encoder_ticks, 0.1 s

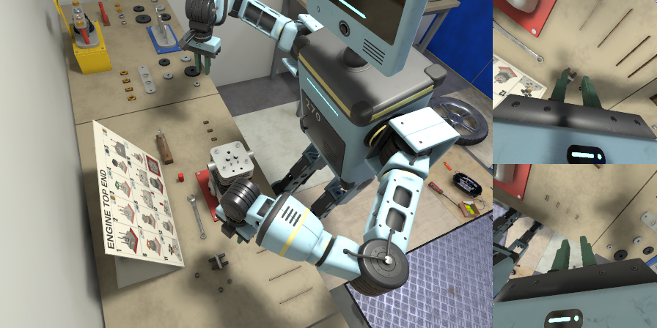R joints 119 66 -77 116 -76 107 8, 397 -328 282, 0 1 -100, 71 -71 -1, 21. L joints 106 44 -87 101 -92 91 83, 493 222 143, 0 0 -100, -44 90 0, 27. Torso joints 467. Base. Camera 653 502 920, -30 -51 -81, -91 40 8
3397,2798,1167,3372,1185,3269,2141,21,3250,2551,1057,3197,1005,3087,2991,27,467,0,0,2048

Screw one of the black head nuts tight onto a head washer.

3396,2798,1167,3372,1185,3268,2141,21,3208,2579,1041,3118,967,3036,3081,27,468,0,0,2048
